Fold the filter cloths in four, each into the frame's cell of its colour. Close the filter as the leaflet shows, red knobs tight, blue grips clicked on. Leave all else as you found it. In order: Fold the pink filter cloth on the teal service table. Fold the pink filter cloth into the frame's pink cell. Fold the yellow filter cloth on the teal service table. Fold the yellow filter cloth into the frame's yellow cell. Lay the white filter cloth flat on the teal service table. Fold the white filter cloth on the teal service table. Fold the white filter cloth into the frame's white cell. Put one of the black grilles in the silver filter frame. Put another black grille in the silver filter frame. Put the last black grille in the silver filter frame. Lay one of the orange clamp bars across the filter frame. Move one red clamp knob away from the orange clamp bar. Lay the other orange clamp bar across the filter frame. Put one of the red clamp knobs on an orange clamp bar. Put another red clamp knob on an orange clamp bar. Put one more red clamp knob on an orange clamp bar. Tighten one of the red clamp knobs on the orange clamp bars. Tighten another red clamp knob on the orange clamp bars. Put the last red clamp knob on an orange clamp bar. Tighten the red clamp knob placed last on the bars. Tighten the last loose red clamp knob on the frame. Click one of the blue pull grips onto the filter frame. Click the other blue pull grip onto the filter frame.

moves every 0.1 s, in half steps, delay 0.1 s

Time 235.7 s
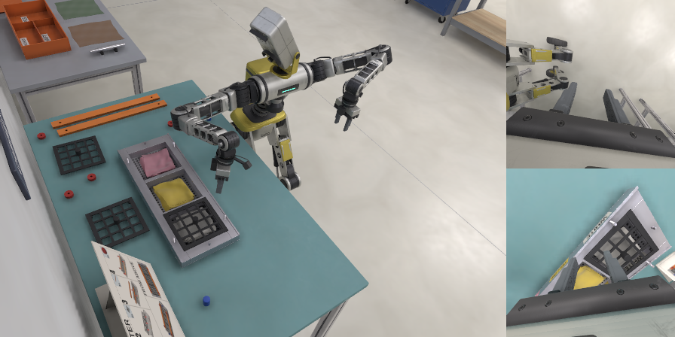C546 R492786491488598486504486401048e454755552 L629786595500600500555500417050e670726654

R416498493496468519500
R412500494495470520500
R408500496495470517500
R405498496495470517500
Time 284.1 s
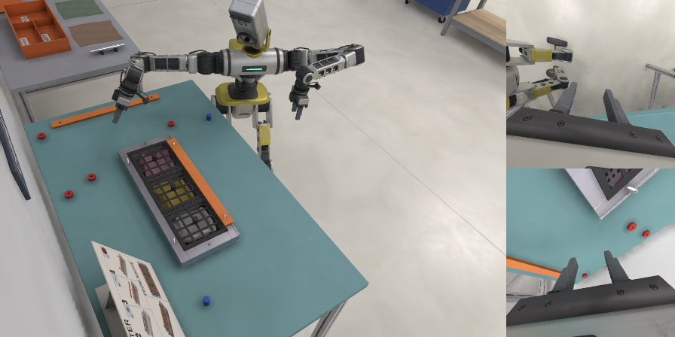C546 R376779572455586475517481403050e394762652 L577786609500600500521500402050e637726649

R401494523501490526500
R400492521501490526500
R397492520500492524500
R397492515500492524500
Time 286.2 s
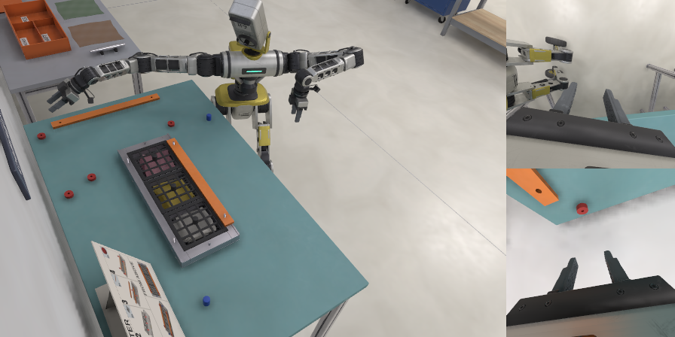C546 R311781581424553463543500410050e394770658 L577793609500600500521500402050e637733649

R500546500e501540502 L500546500e500542500
R500542500e500542500 L500542500e500542500
R500540500e500542500 L500538500e500542500
R500540500e500542500 L500538500e500540500
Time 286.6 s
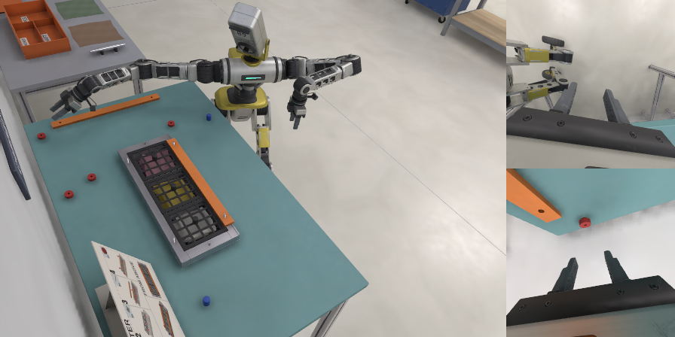C546 R311792581424553463543500410050e394779658 L577803609500600500521500402050e637743649

R500538500e500540500 L500538500e500538500
R500530500e499538498 L500530500e499534503
Re501528497 L500516500e499524503
hold
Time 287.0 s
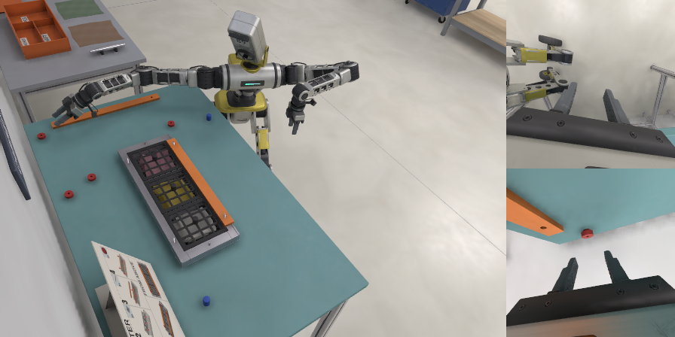C546 R311799581424553463543500410050e394787658 L578810609500600500521500402050e637750649

hold
R500502500
hold
hold
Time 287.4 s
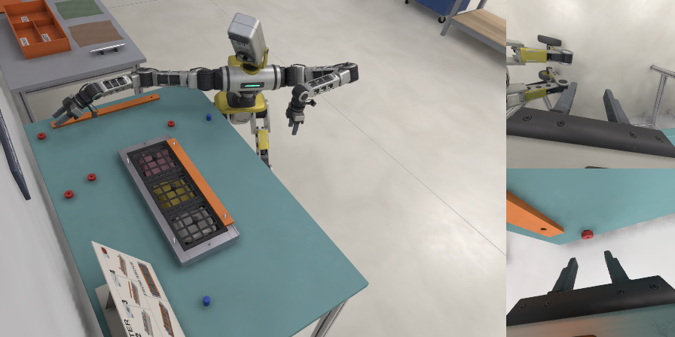C546 R311799581424553463543500410050e394787658 L577810609500600500521500402050e637750649

R495506498
R489512496499500503500
R484518494
R481520491497500503500
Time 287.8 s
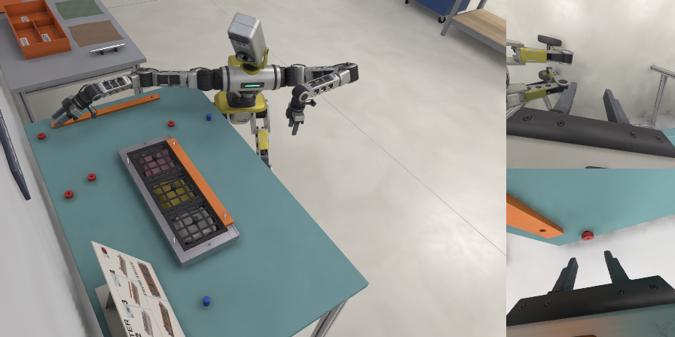C546 R309800580423552463543500410050e394786657 L577810609500600500521500402050e637750649

R478522490497500503500
R478524490498500505500
R478524490
R478524490497500503500
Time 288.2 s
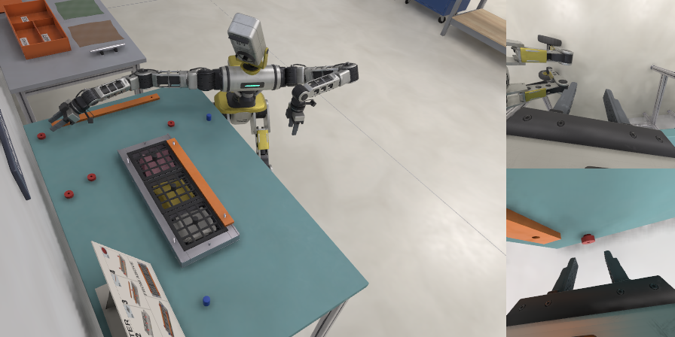C546 R304805578421549462543500410050e394785653 L577810609500600500521500402050e637750649

R476524491498500505500
R478522490
R478522490499500503500
R478524490
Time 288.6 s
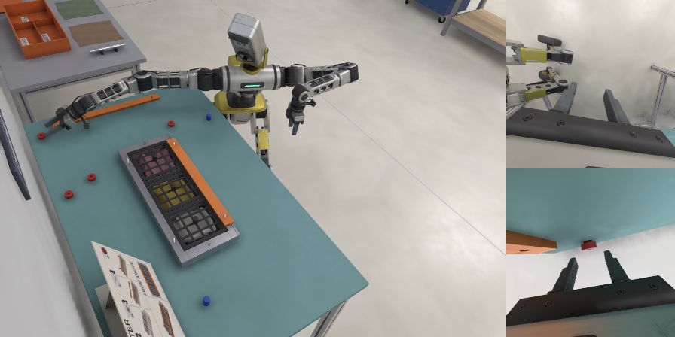C546 R300810576420547462543500410050e395784647 L577810609500600500521500402050e637750649

R478524490
R478524490
R482518493
R487510495
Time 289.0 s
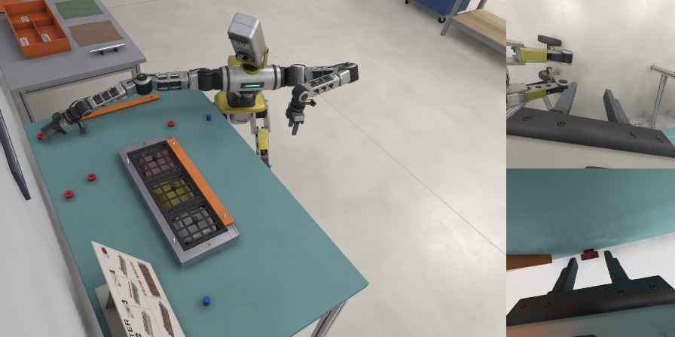C546 R295816574420546461543500410050e397783636 L577810609500600500521500402050e637750649

R494504496498500501500
hold
hold
R500500500500500500490
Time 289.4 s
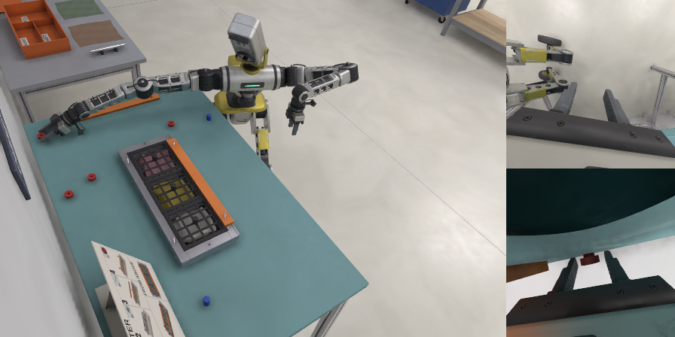C546 R293816573420545461544500410050e398783633 L577810609500600500521500402050e637750649

hold
hold
hold
R500500500500500500480
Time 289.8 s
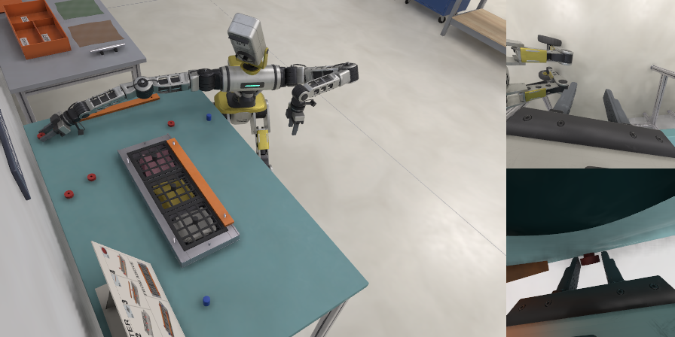C546 R293816573420545461544500410040e398783633 L577810609500600500521500402050e637750649

hold
hold
hold
R506498504502500499500
R514488507
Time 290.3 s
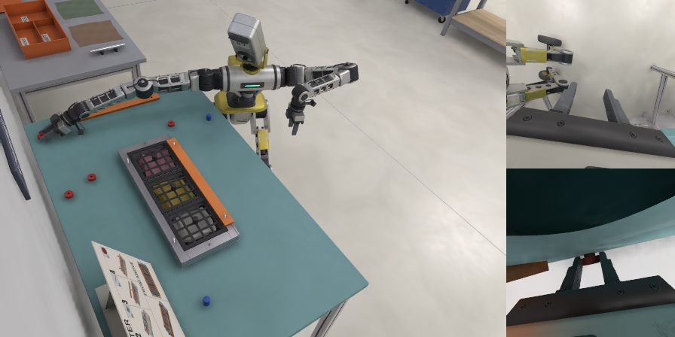C546 R294816573420545461544500410032e398783635 L577810609500600500521500402050e637750649

R517482508
R514480507
R507486506
hold
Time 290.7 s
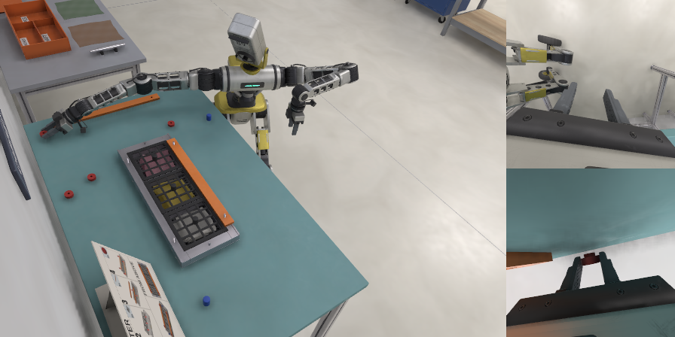C546 R297813575420546461544500410032e395784643 L577810609500600500521500402050e637750649

R500500500
hold
hold
hold
R500496500 L500496500
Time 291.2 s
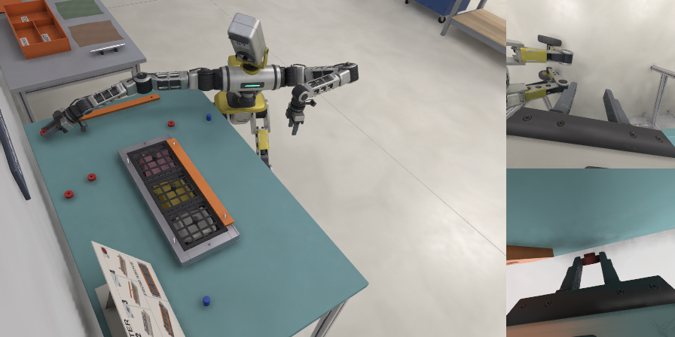C546 R297813575420546461544500410032e395784643 L577810609500600500521500402050e637750649

R500484500e500488500 L500484500e500484500
R500470500e500470500 L500468500e500468500
R500456500e500458500 L500456500e500458500
R500446500e499458503 L500448500e499454503
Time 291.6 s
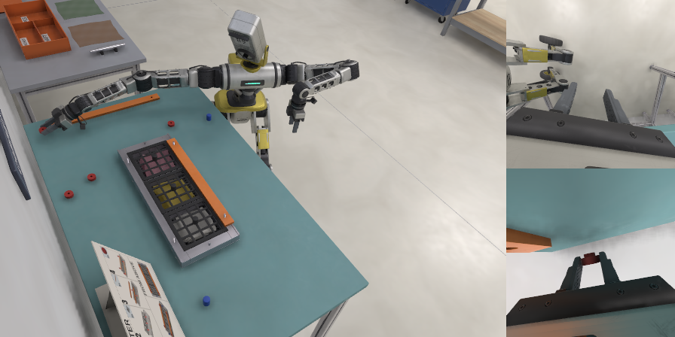C546 R297806575420546461544500410032e395778643 L577804609500600500521500402050e637744649

R502450499e499460503 L500452500e499456503
R500460500e500462500 L500460500e500460500
R500464500e500460500 L500462500e502462499
R500460500e500458500 L500458500e500460500
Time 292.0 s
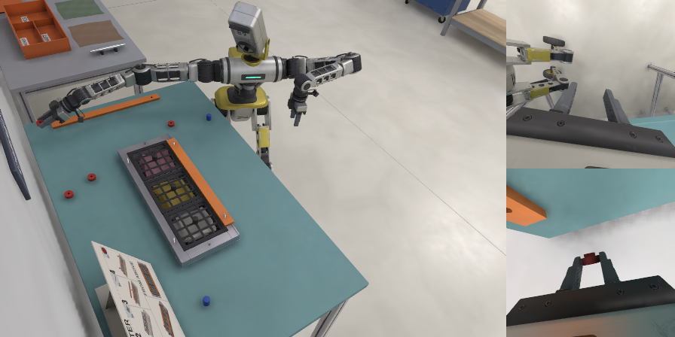C546 R297796575420546461544500410032e395769644 L577794609500600500521500402050e637735650

R500460500e500460500 L500460500e500460500
R500464500e500462500 L500466500e500462500
R500476500e500462500 L500476500e501466497
R500490500 Le501480497
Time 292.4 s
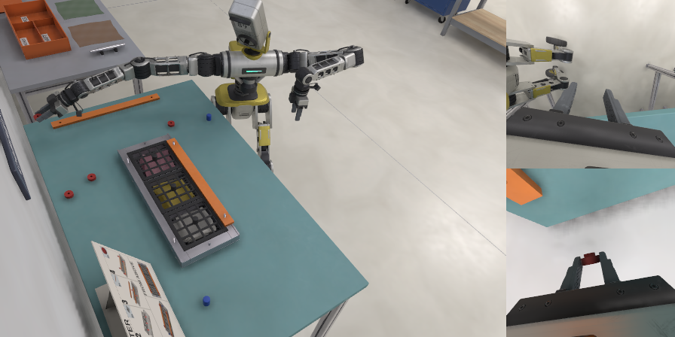C546 R297789575420546461544500410032e395761644 L577787609500600500521500402050e637727650

hold
hold
hold
hold
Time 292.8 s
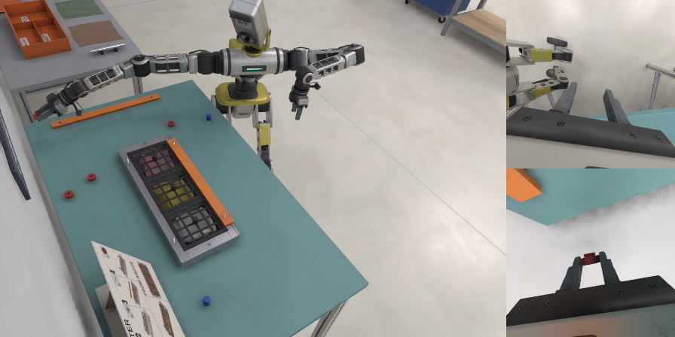C546 R297789575420546461544500410032e395760644 L577786609500600500521500402050e637726649

R525500502500498500500
R554500504500496500500
R577500510498494501500
R593502511498492501500e502532587
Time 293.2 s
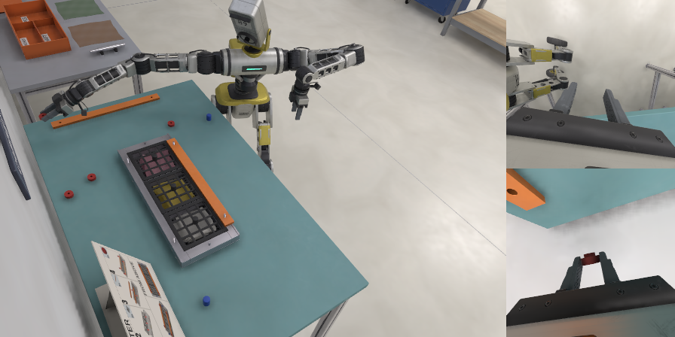C546 R307789576421545459546500411032e394763656 L577786609500600500521500402050e637726649

R597504511500492500500e506528576
R596506510500492500500e509522564
R594508509502492499500e510520552
R592510509499492498500
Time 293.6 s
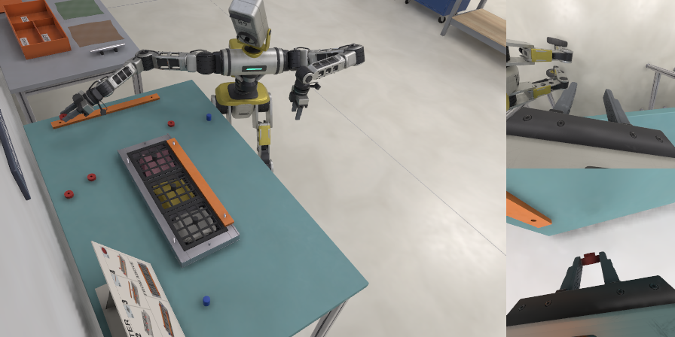C546 R328790578423545454551500414032e396769670 L577786609500600500521500402050e637726649

R590514510499492498500
R587514509502492499500e512510541
R585514508502490499500e512516532
R585516508500490500500
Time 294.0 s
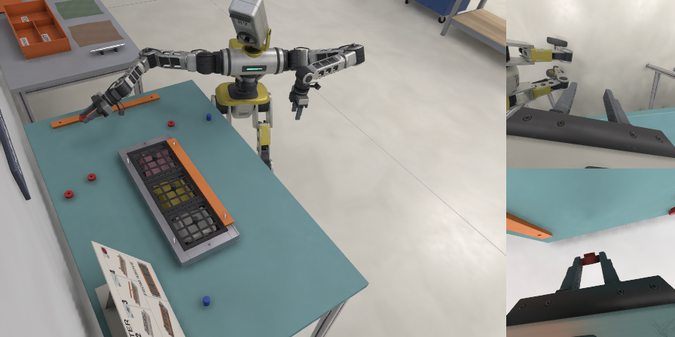C546 R347793580426545450557500417032e399772679 L577786609500600500521500402050e637726649

R583520509500492500500
R580520508500492500500e510508522
R578520507501492497500e510514517
R578522507501492497500
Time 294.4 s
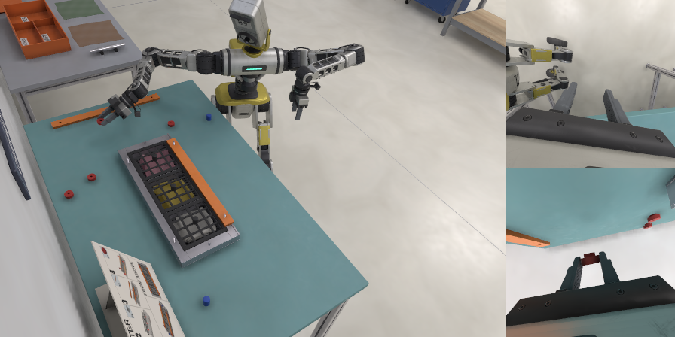C546 R364796582430545445561500421032e401774684 L577786609500600500521500402050e637726649

R574530509
R571540508500498500500e503510501
R569552507e502516495
R562558505e500516489
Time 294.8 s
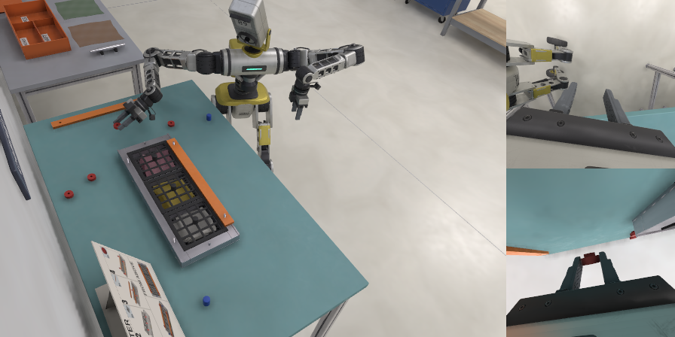C546 R380805584431545444563500422032e402776685 L577786609500600500521500402050e637726649

R548550505e499512487
R532534503
R514518502
R504506500
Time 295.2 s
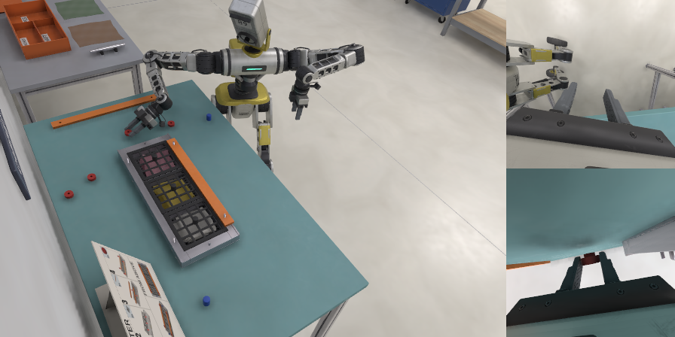C546 R387813585431545444563500422032e401777683 L577786609500600500521500402050e637726649

hold
hold
R500504500
R500508500
R500512500
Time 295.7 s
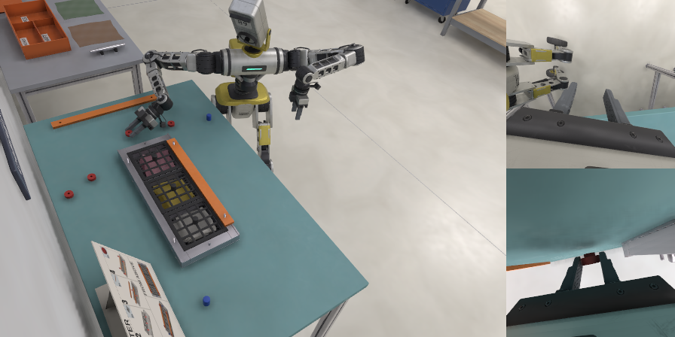C546 R387813585431546444563500423032e401777683 L577786609500600500521500402050e637726649

R500512500
R500510500
R500510500
hold
